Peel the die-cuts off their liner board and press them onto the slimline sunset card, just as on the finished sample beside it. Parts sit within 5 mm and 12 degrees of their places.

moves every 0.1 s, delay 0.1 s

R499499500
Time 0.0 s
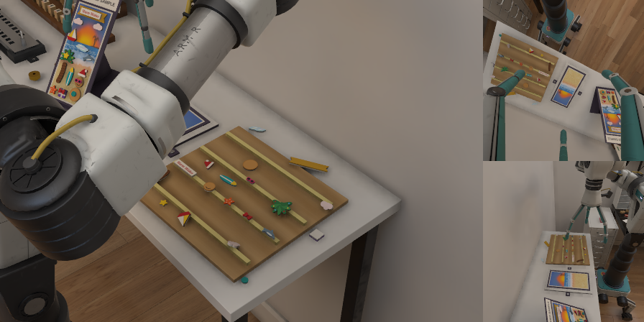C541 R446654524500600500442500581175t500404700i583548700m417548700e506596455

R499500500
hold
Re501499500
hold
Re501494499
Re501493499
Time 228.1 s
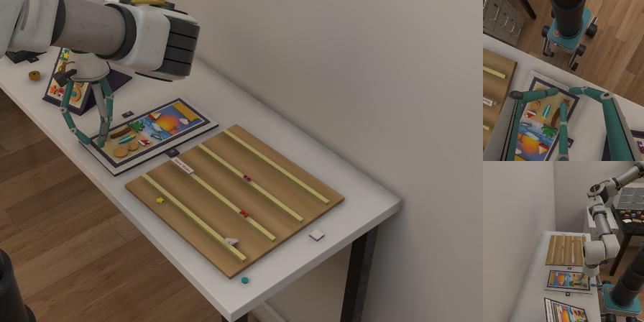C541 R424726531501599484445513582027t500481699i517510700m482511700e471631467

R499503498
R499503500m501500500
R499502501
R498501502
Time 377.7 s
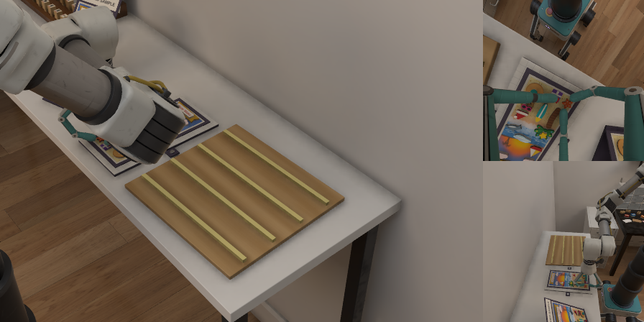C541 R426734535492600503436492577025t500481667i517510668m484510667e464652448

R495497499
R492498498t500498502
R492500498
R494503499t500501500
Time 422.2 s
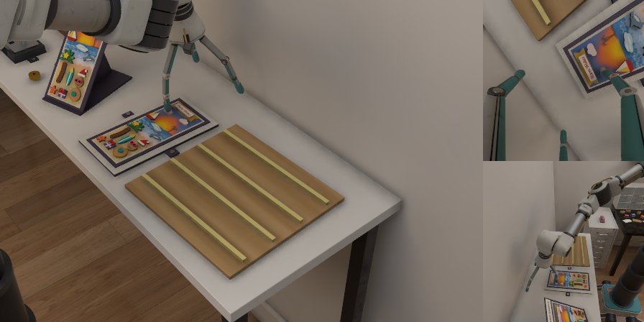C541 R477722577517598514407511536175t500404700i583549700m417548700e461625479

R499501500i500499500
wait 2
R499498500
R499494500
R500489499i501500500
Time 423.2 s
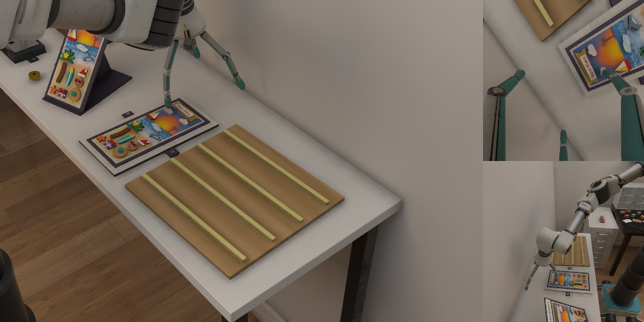C541 R479719577518597514408511536175t500404700i584548699m417548700e466623477

R508509495
R502511498
R499510499
R497506501
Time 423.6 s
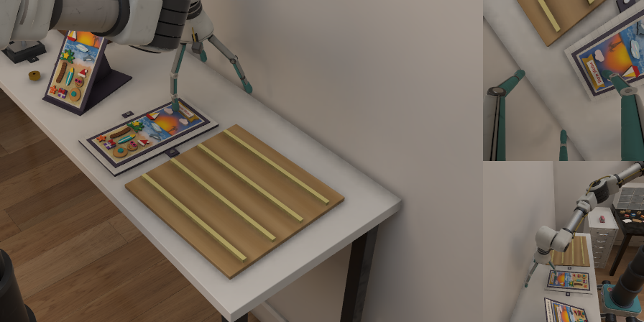C541 R482721575517597514407511536175t500404700i583548699m417548700e465624477

R496503501
R496500502
R495499502
hold
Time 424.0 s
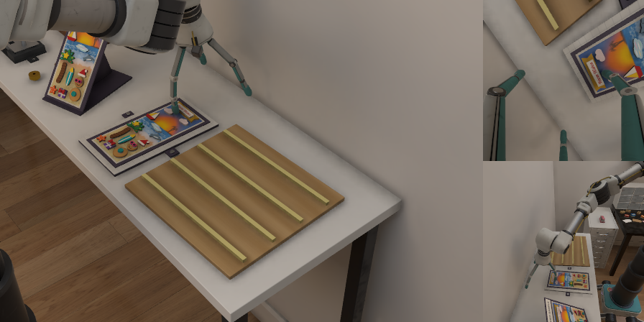C541 R481723576517597514408511536175t500404700i583548699m417548700e464624477

hold
hold
hold
R498499500i501501500
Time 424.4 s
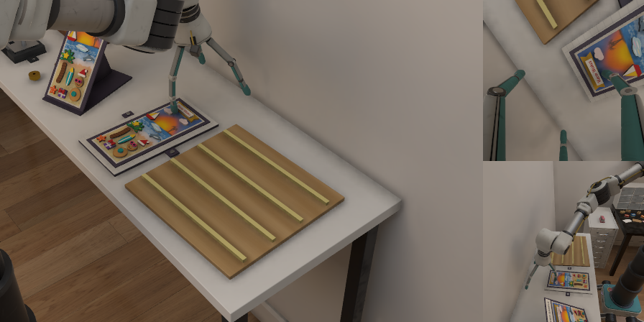C541 R481723576517597514407511536175t500404700i583548700m417548700e464624478

hold
R498500501
R498499500
R500497498
R502493497
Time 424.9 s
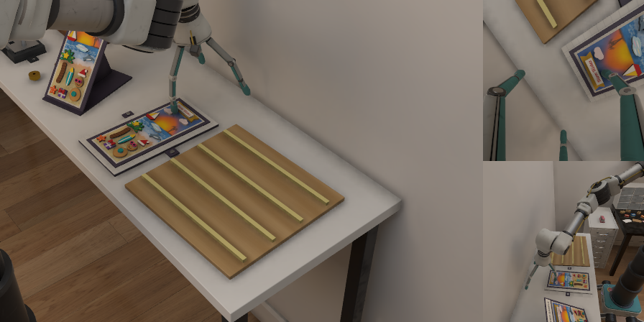C541 R480723576517597514407511536175t500404700i583547700m417548700e463624478

R503488497i501503499
R502485498i500501500
R502488498
R502493497i500499500
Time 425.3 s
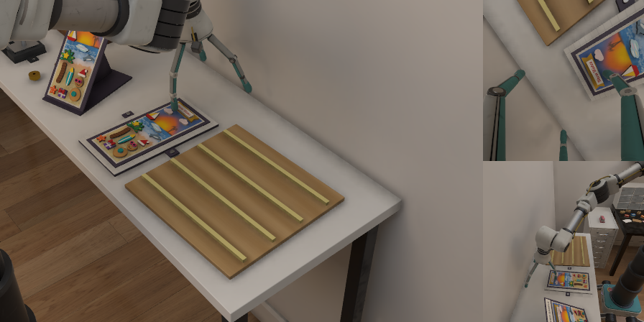C541 R482719575517597514407511536175t500404700i584549700m417548700e467623476

R502501498
R500506499
R499508500
R499507500
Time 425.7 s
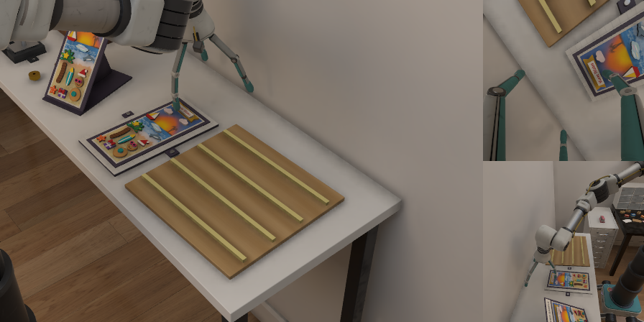C541 R482721575517597514407511536175t500404700i584548699m417548700e466624476

R500504500
R501501501
R501500502
R502499502
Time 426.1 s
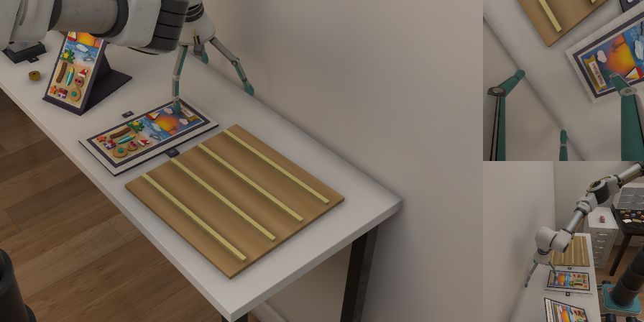C541 R483722575517597514408511536175t500404700i584548699m417548700e465624477

R501499502
hold
hold
hold
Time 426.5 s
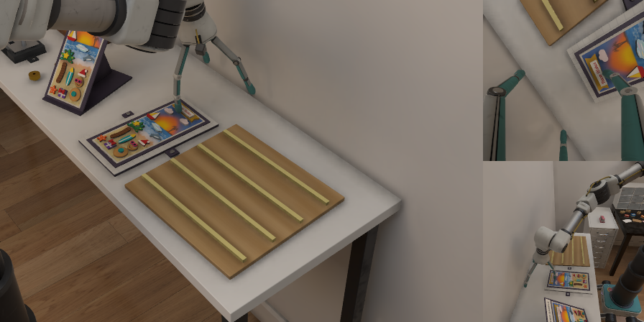C541 R483722576517597514407511536175t500404700i585549699m417548700e464624477

R497497498i498499501
R496494497
R496491496
R497489496i500501500
R500491492i501500500
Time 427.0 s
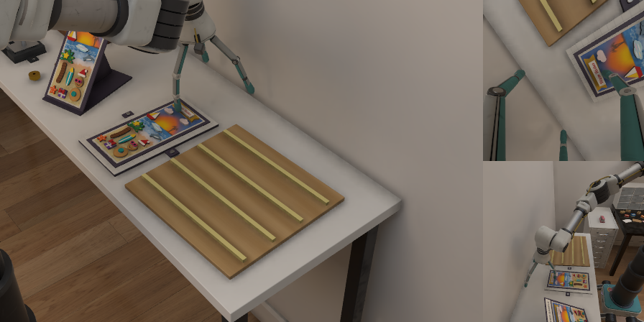C541 R483720575517597514407511536175t500404700i583548700m417548700e467624476

R503495489
R502502490
R501509493
R499512497
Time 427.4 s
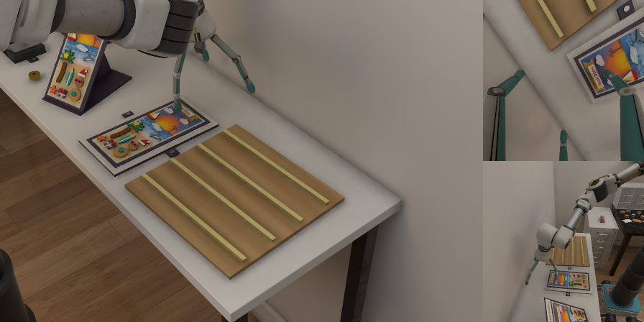C541 R484719572518597514408511536175t500404700i584548700m417548700e470624473

R499511499
R500506499
R500503498
R501500497
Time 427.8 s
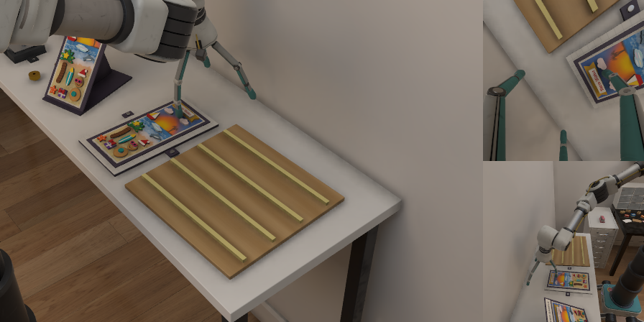C541 R484723572517597514407511536175t500404700i584548700m417548700e469625473

R501499496
hold
hold
R500499499
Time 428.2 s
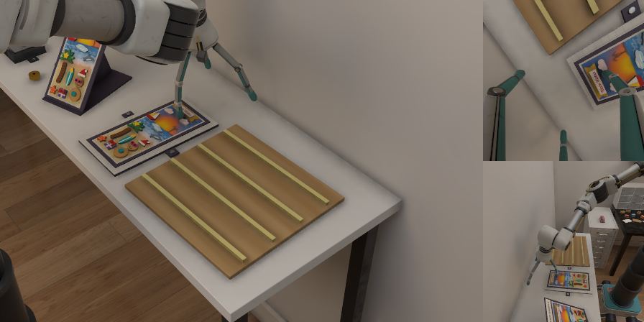C541 R484723571517597514408511536175t500404700i583549700m417548700e470626472

Ri501499499
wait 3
R497496502
R495493503i502498500e500494504
R492488501
